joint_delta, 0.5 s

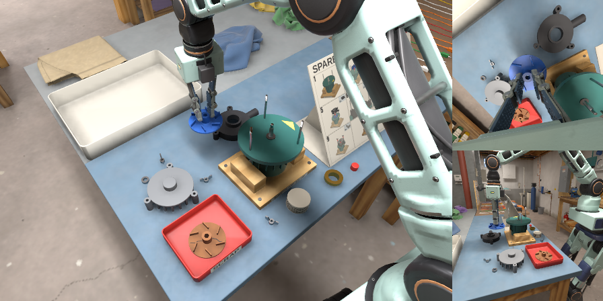R joints -5 43 1 76 -1 60 12, 624 56 175, 2 0 -100, -10 -99 0, 21. Torso joints 397. Base. Camera 65 292 724, 57 -30 -76, -50 -87 -3

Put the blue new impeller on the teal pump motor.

R567343511625498538375491
